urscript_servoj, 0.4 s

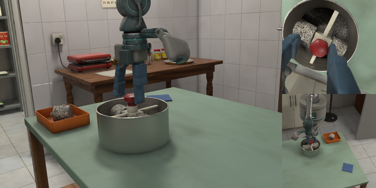R joints -7 53 80 0 46 149, 679 82 902, 0 0 -100, 62 -79 0, 66. Torso joints 246. Camera 577 -661 1101, 14 96 -24, 99 -16 -5
servoj([-0.1264, 0.9333, 1.3963, -0.0033, 0.8059, 2.6033])
rq_move(69)
set_torso([0.246])

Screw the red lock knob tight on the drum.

servoj([-0.1210, 0.8313, 1.3794, -0.0027, 0.9262, 2.5968])
